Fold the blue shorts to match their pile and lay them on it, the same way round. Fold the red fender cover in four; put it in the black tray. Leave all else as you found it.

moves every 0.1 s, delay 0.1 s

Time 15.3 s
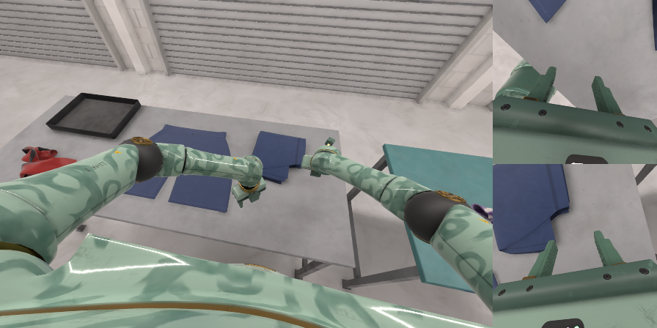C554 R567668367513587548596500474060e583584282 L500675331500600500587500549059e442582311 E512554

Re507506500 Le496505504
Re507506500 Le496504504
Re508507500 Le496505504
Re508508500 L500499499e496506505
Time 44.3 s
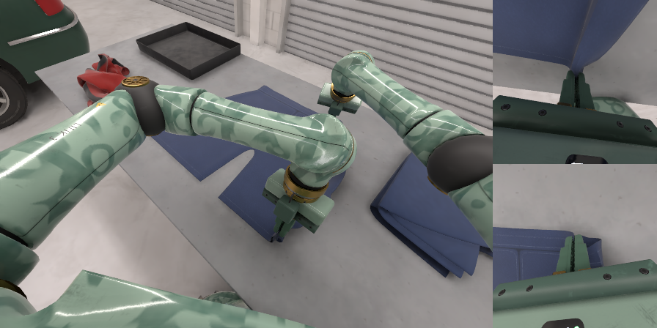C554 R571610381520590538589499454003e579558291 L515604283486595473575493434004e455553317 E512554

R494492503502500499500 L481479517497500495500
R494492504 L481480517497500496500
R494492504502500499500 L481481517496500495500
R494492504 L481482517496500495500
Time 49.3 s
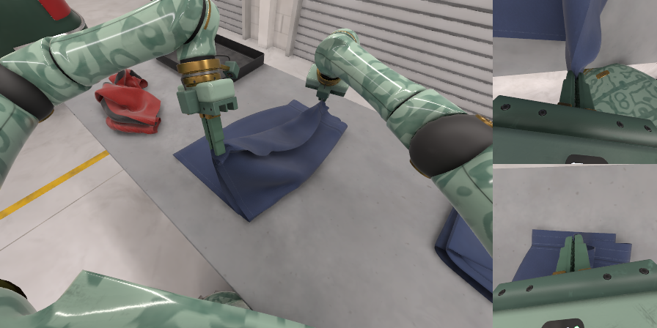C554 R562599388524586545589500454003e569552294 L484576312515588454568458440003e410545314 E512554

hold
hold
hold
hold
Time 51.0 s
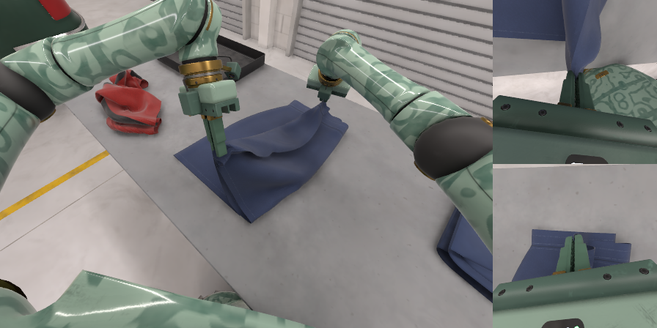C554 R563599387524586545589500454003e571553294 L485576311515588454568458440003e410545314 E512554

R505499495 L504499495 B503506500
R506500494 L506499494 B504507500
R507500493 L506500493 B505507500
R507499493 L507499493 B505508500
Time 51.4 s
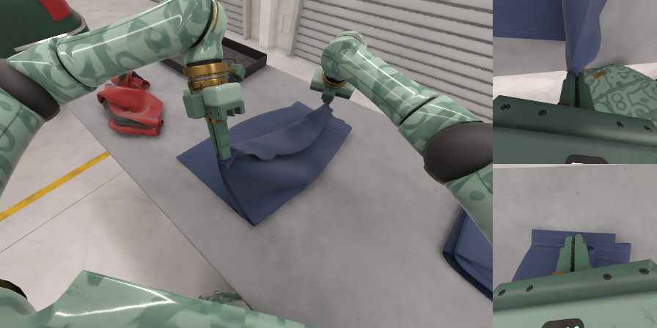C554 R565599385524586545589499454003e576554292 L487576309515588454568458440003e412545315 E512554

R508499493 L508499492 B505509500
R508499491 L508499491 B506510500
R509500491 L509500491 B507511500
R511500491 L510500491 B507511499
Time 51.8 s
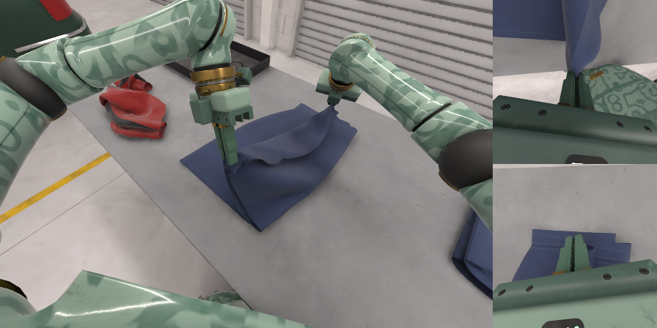C554 R569599382524586546589500454003e582556290 L491576306515588454568458440003e415545315 E512554

R510499491 L510499490 B507512499
R510499489 L511499489 B507513500
R511500489 L511499489 B508513500
R512500489 L511499489 B508513500
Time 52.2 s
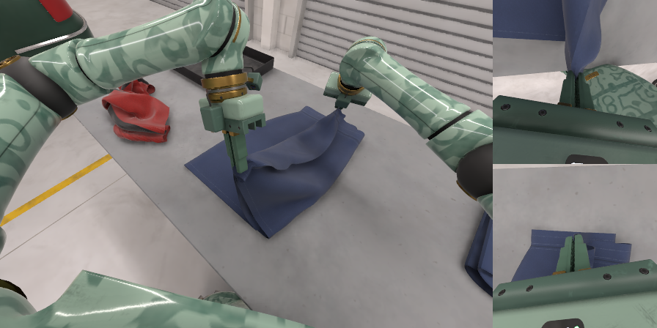C554 R573599378524586545589500454003e589557287 L496576301515588454568458440003e419545316 E512554

R513500489 L512499489 B508513500
R512499489 L512499488 B508514500
R512498489 L512499488e512504502 B509514500
R512499488 L512500488e513505502 B509515500
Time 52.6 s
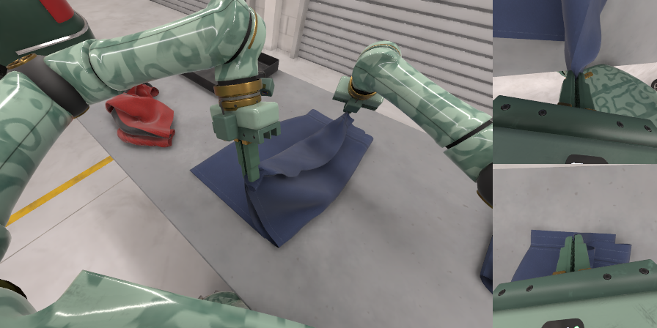C554 R579599373524586546589500454003e595559283 L501576297515588454568458440003e423545317 E512554

R512500488 L512500488 B509515500
R513500488 L512499488 B509514499
R513499489 L512499488 B509514499
R513500489 L513500488 B508514500
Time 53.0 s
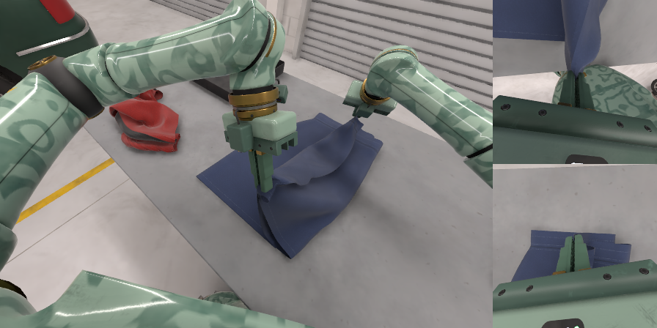C554 R584599368524586545589499454003e602560278 L507576292515588454568457440003e429546318 E512554

R512500488 L512499488 B508514500
R512499488e513497490 L511499488 B508514500
R512499489 L512499489 B508514500
R511499490 L511500489 B508514500
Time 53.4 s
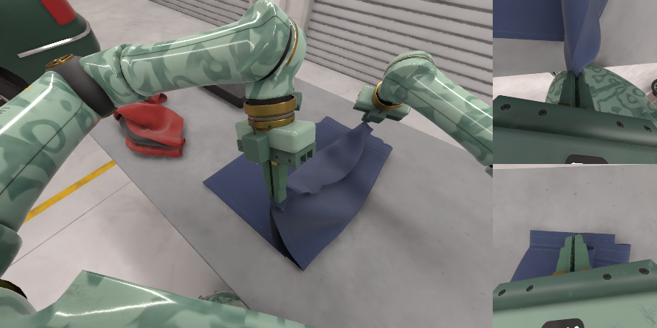C554 R590599363524586546589499454003e608560274 L512576287515588454568458440003e435546319 E512554

R511500489 L511500490 B508513500
R511499490 L511499490 B508512499
R511499490 L510499490 B508512499
R510500490 L509499490e512503499 B507511500
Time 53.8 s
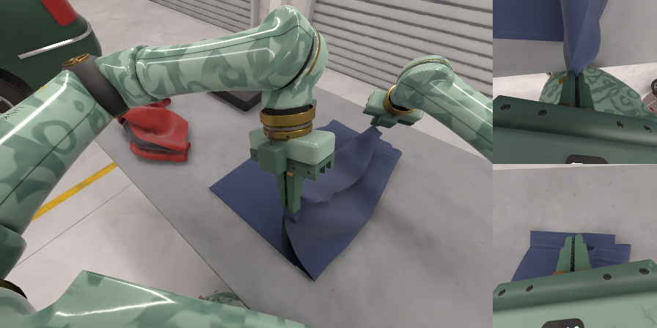C554 R595599359524586546589499454003e612559269 L517576283515588454568457440003e440546319 E512554

R508500492 L508499491 B506511500
R509499492 L509499491 B506510500
R508499492 L508499492 B506509500
R508499493 L507500493 B505508500
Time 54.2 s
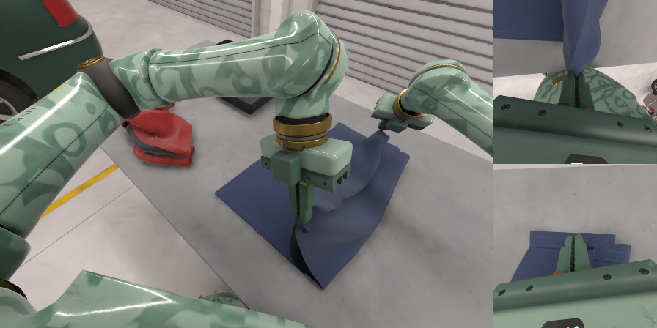C554 R599599355524586545589499454003e616559266 L521576279515588454568457440003e445546319 E512554

R506499494 L506500493 B504508500
R506499494 L505499494 B504507500
R505499495 L505499495 B504506500
R504500496 L505500496 B503505500
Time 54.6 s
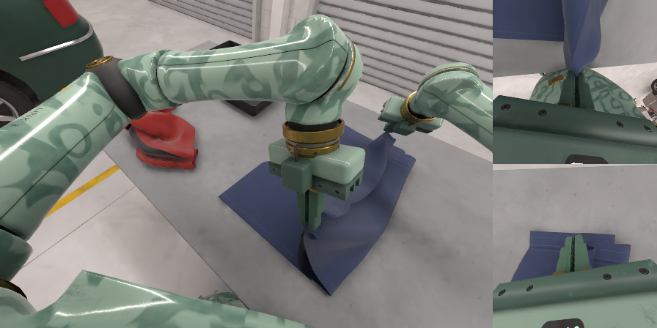C554 R602599353524586546589499454003e618559263 L524576277515588454568457441003e448546319 E512554

R504500496 L503500496 B502504500
L502499496 B502503500
R501499498 B502502500
R501500499
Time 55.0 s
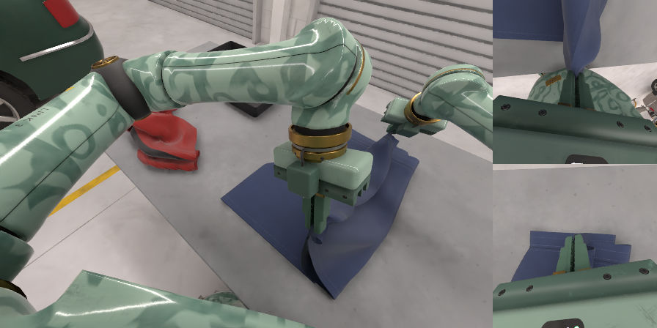C554 R603599352524586546589499454003e619559261 L525576275515588454568457440003e450546319 E512554

hold
hold
L500499499
hold
hold
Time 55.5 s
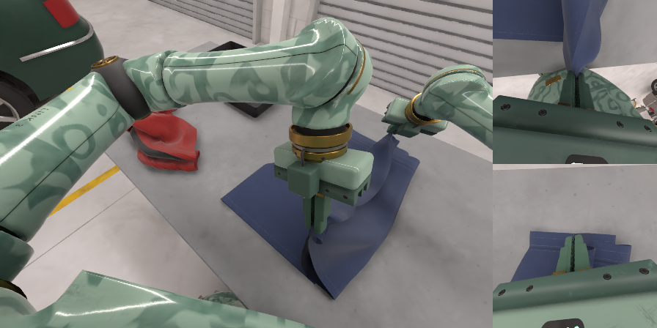C554 R603599352524586545589499454003e619559261 L525576275515588454568457441003e450546319 E512554

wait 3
R498500501498500497500 L495503503499500498500
R496501503496500494500 L490506508498499496500
R494502505493501491500 L484510513497499494500
R493502506491501489500 L482513515497499493500
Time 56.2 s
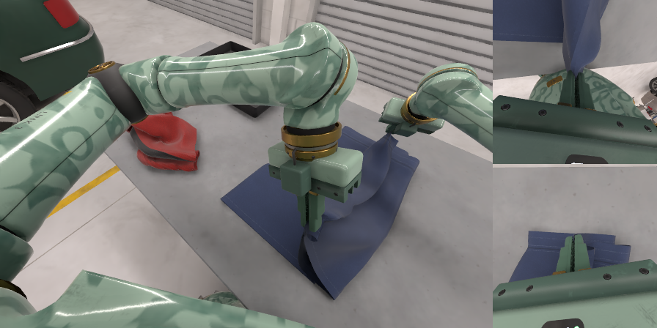C554 R602600352528586543589494454003e617559264 L523578277518586453567455442003e446549319 E512554

R492503507491501488500 L481516515497498493500
R492503507491501487500 L480517515497498493500
R492504506491501487500 L480518516497499493500
R492504506491501488500 L480520516496499493500e467528485
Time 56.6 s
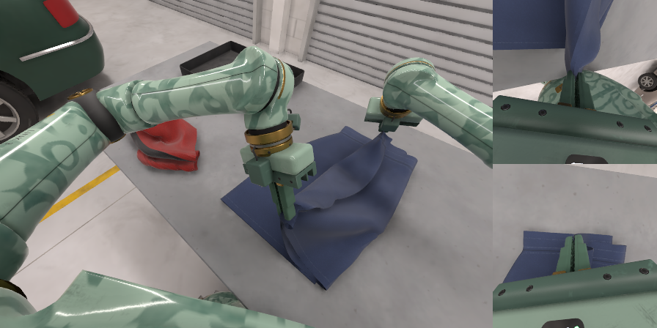C554 R599602355543585530585473455003e608558274 L515584284528582450563445445003e431560316 E512554

R492505507491500488500 L481522516496498492500e468529482
R492505507492500488500 L481522516496498492500e468526480
R492506507492501487500 L480524516496497492500
R492507507492501487500 L481526515497497492500
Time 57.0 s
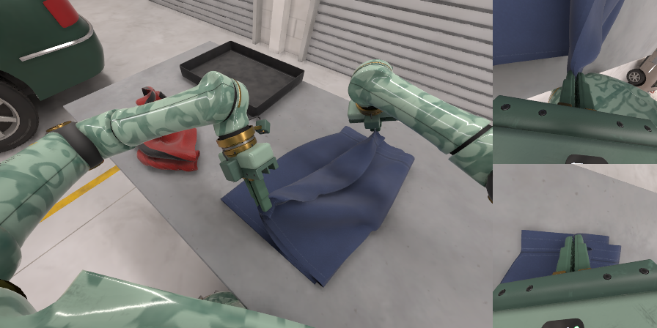C554 R596604358558579518578452459003e595558283 L506594291538575446557435450003e417572309 E512554

R491508507492500489500 L483526514497497492500
R492508506493500490500 L485524512497498493500
R495506504495500492500 L488519509497499495500
R496504503497500494500 L491514507498499496500
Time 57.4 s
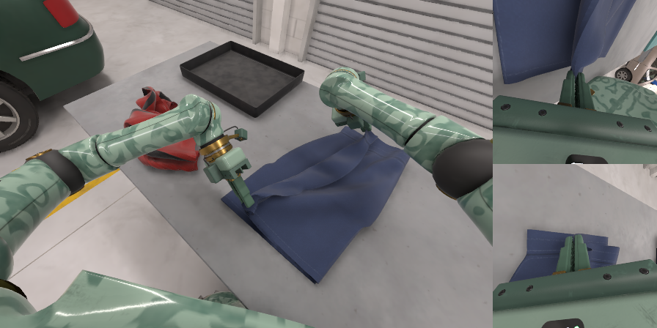C554 R592608361571569508568435466003e579559290 L499605297549567444551426456003e407580299 E512554

L495506504
L498502500
hold
hold
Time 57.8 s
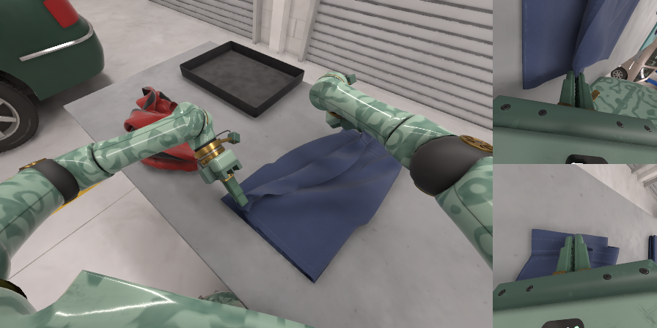C554 R591609362575566507564430467003e573560292 L496609299552564443548423458003e404581297 E512554

L500499500
hold
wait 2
R499501500 L500500500
R499502500499500500532 L499501500500500500531
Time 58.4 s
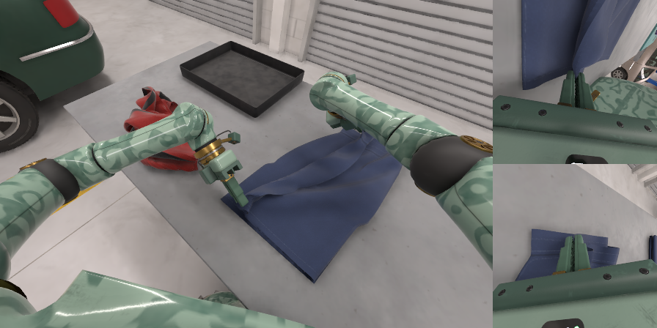C554 R591609362575566507564431467003e573560292 L496609299552564443549424458003e405581297 E512554

R499502500 L499502500
R499501501 L499502500
R499501501 L500502500
R499501500 L500502500
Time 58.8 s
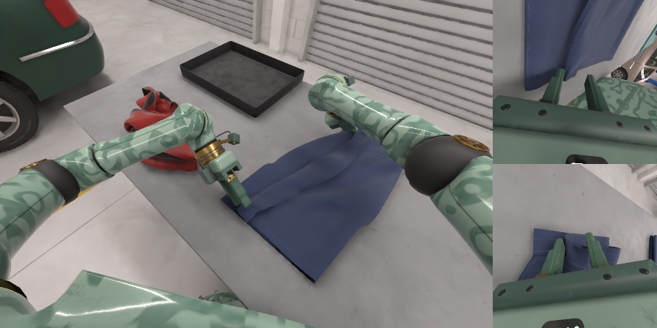C554 R591610363575566506564430468035e572560292 L496610300552564443549424458034e404582297 E512554

hold
hold
hold
R497500503503500502500 L495500503501499500500
R493500506506500505500 L490500507502499501500
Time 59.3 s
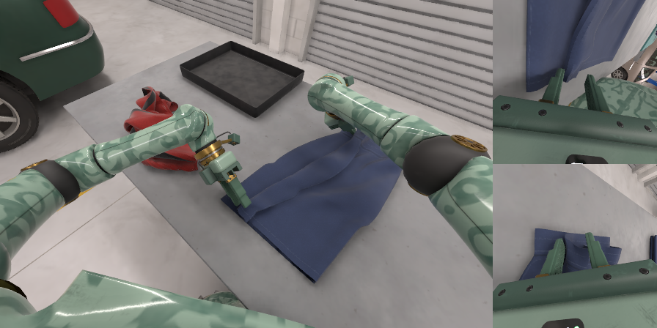C554 R591611363575566506564430468035e571560292 L496611300552564443549424458034e405582296 E512554

R489499508509499507500 L486499510502500503500
R487498510511498509500 L485499512503500504500
R487498510511498510500 L485499513504500504500
R487496508511499510500 L486498513504500504500
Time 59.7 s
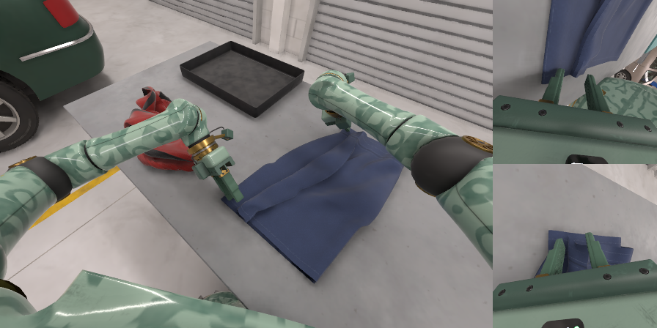C554 R587611366568572515571441461035e575560291 L490611304550568446552427456034e401579297 E512554

R487493507511499511500 L487493515507499507500
R487489506510500511500 L487489516510499509500
R487486504510500511500e518493496 L488484515511499510500
R487484502510500511500e520493494 L490482512511499511500
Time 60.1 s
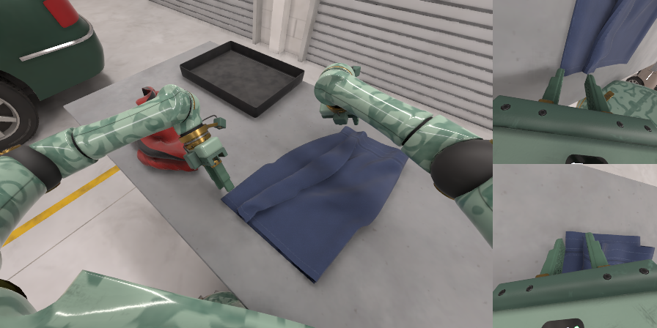C554 R581608370556578528579460454035e581559289 L484608311543578454559437449034e399573299 E512554

R489483498508500512500 L495482508512499511500
R492484495505500511500 L499484505512499510500
R493485491504500511500 L502485505511499509500
R494485489503501511500 L505485507511499510500e514485514
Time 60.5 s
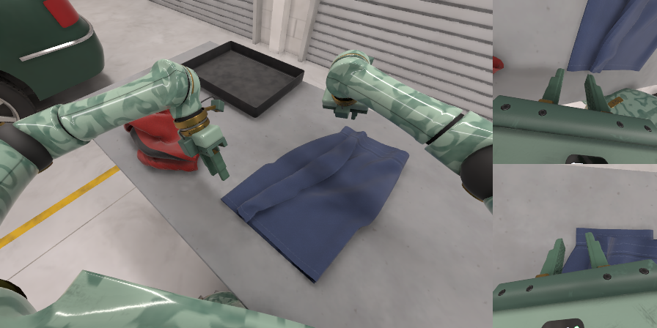C554 R576601370542582538584480450035e590557287 L482601315530590469568457441034e400564304 E512554

R495486488503501510500 L507486507511500509500
R496488488503500509500 L507487506509500508500
R498491488502500507500 L506490505507499506500
R499493491501501505500 L505493503505500505500
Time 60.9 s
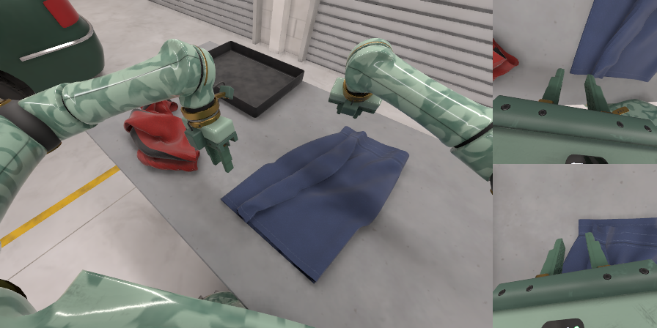C554 R573595365529586542586496449035e598556283 L484595318518597484574476437034e406557310 E512554

R499496495 L503496501503500503500
hold
hold
R500500496499496500540 L504500496500497500540
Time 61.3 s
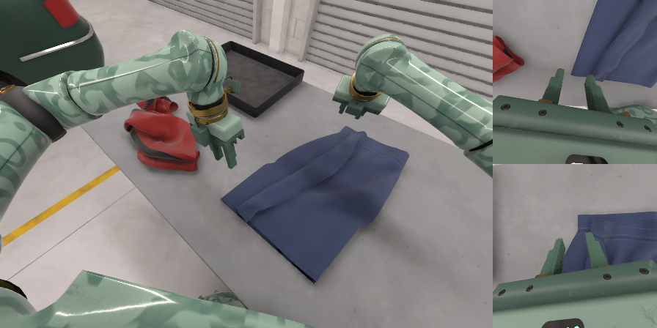C554 R573593362526587543585500448035e600556281 L486593319513599489575483436034e409554312 E512554

R501500491497492500540 L510500492500493501540
R503500487495489500540 L515499488501489502540
R502501485493487501535 L518500486501486502535
R501502483493486501500 L518501486500485502500
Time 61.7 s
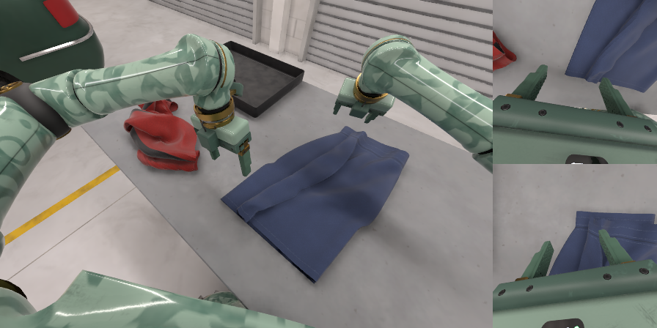C554 R574593359522588542590498457082e604556279 L490593316513599491581484444085e412553314 E512554

R501502483493486501500 L518501487500485503500
R502502484493486500500 L517502487501485503500
R502502485493486500500 L517502487501485502500e520496505
R500503484493486501500 L516502487501485502500e520497504
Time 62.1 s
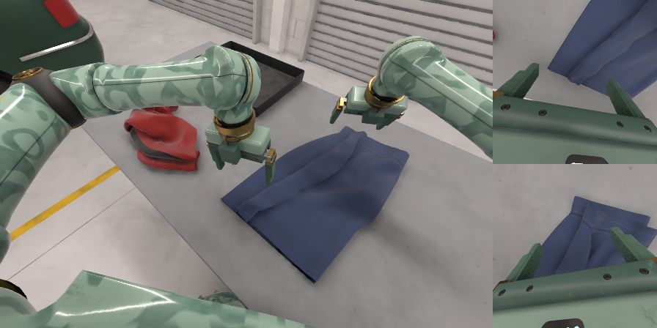C554 R574594352512593536597496478110e608556274 L498594310510599494592489464109e421549317 E512554

R500503484493486501500 L515503488501486503500
R501504484493485501500 L515503489500485503500
R500505485493485500500 L514504490500485502500
R499504486493486500500 L514504490501485502500
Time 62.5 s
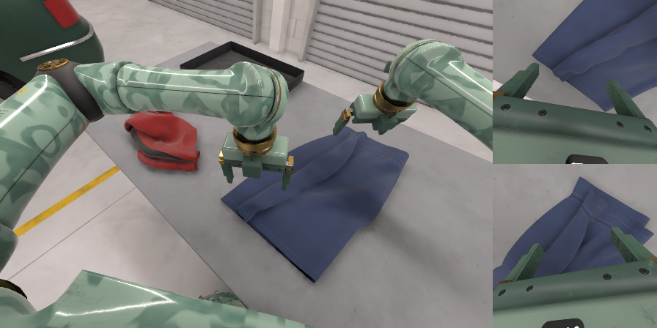C554 R575596346504596528600496501110e612556271 L505596305507600497599493486109e430547319 E512554

R499504486493486500500 L513504490501485502500
R500505485493486501500 L513505490501486502500
R500506485493486501500 L513506491501486502500
R499506486493486500500 L512506492500485502500e519498500
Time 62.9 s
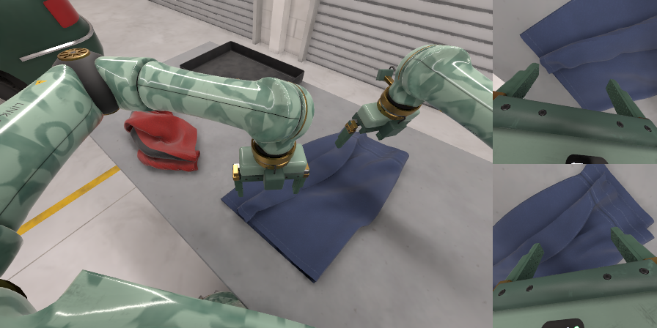C554 R574598339499598518597497523110e613557269 L511598301503600499600497508109e439544320 E512554

R499507487493486499500 L511507492500485502500e518501499
R499512488494485499500 L511512493500485501500
R500516487495485498500 L511516493500486500500
R499520488495487497500 L509519493500487500500
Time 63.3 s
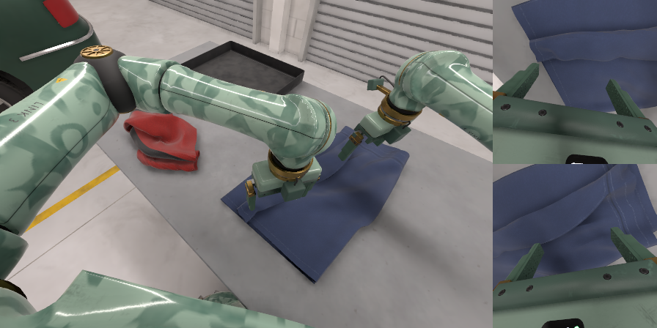C554 R574602334496600508590500544110e614558269 L516602298501600500595500531109e447543319 E512554

R499519491496488497500 L508520494500488500500e511500498
R499516493497491498500 L506516496500491499500e510488499
R499511494498494499500 L504511498501494499500e509482500
R499506496499496499500 L501505499500496500500e505487500
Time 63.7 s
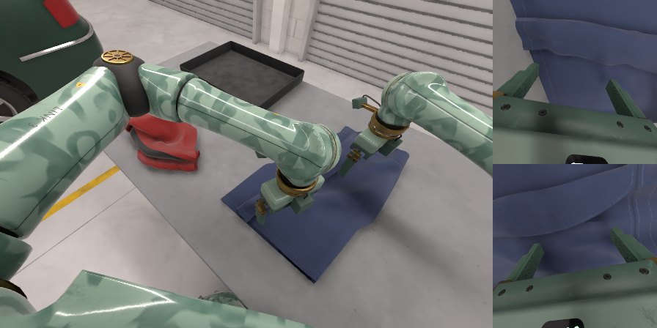C554 R574610330499600501580500559110e613562268 L520610296501600500588500547109e452543319 E512554

L500501500
R499499500500500500500
hold
hold
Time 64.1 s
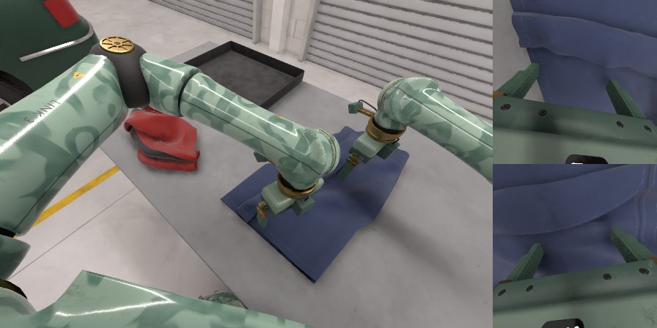C554 R574612329500600500578500562110e612562268 L520611296500600500586500550109e454540319 E512554

R500501500 L500501499
R500502499 L501503499
R500503499 L501504500
R501503500 L501503500
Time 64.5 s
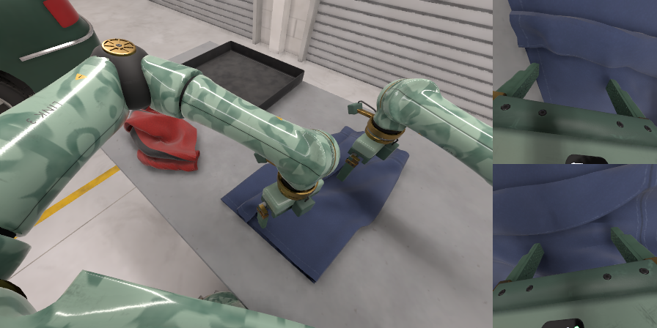C554 R574613329500600500578500562110e612563268 L521612295501600499587500550109e454540318 E512554

R500504500 L501503500
R500504499 L500504500501500500500
R500503499 L500504500
R500503499 L501503500
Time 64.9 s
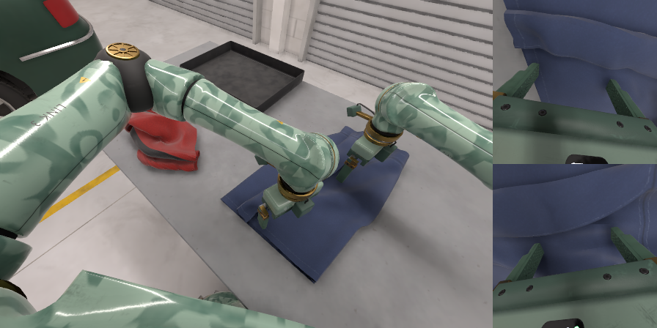C554 R574615329500600500578500562110e612564268 L521614296500600500587500550109e454542318 E512554

R499503499 L501503500
R500503499 L501504500
R500503500500501500500 L501504500
R500503500 L501504500
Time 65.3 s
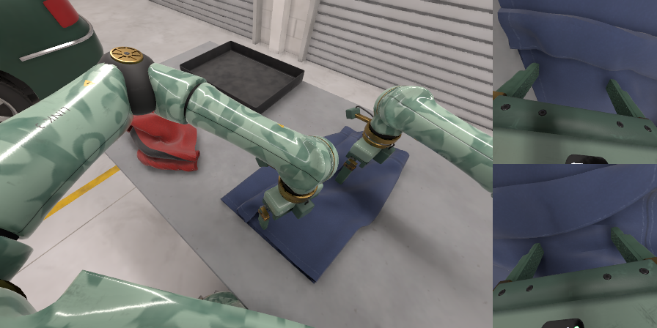C554 R574616328500600500579500562110e612565267 L521616296500600500586500550109e455543318 E512554

R500504499 L501504500
R500504499 L501503499
R500499500 L500500500
R500499499 L500499500
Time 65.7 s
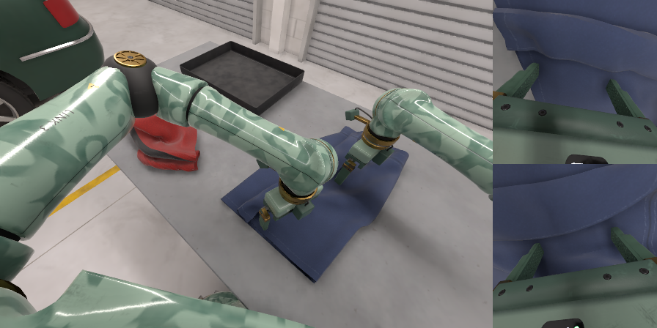C554 R574617329500600500579500561110e612565267 L522617296500600500587500550109e456544318 E512554

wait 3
R500500500
hold
R499499501 L499499501
R497497503500499501500 L498498502
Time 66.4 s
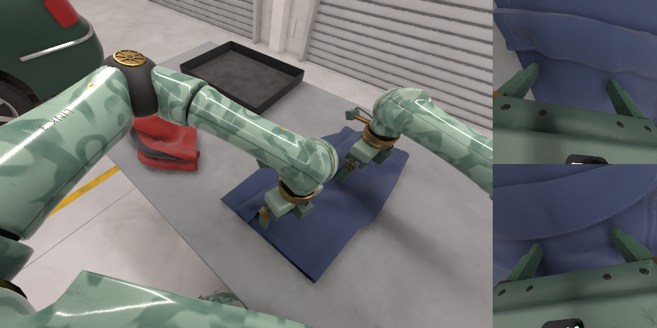C554 R574617329500600500579500561110e612565267 L522617296500600500587500550109e456544318 E512554

R495497505 L496498505
R494498508500501500500 L494498507500500501500
R493499509 L494499508
R492499509500501500500 L494500508
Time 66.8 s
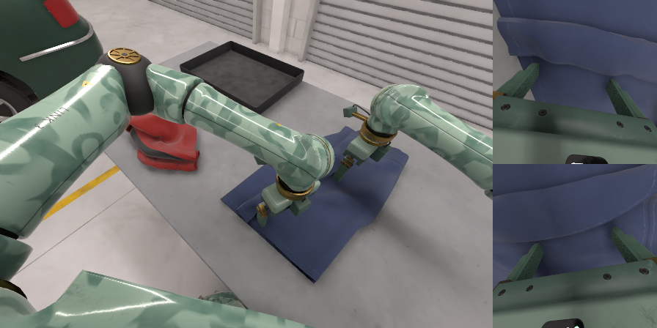C554 R572616331499600500579501561110e610565269 L520616298500600500587500550109e454543318 E512554

R492499509500501500500 L493500507
R492499509500501500500 L493499508
R492500509500501500500 L493499508
R492500509 L492500508
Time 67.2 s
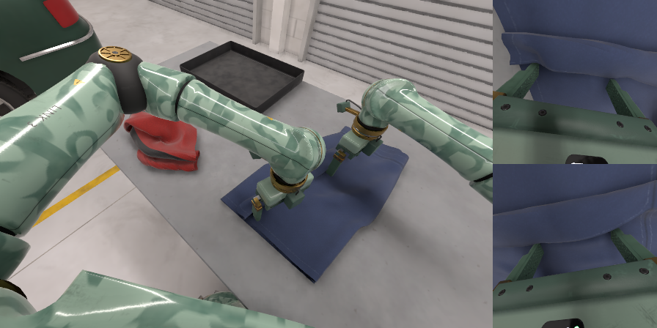C554 R569616335499600499580501560110e606565273 L517616302500600500587500550109e450543319 E512554

R491499510501501500500 L492500509
R491499510 L492500509
R491499510500501500500 L491499509
R491499510500502500500 L491499509
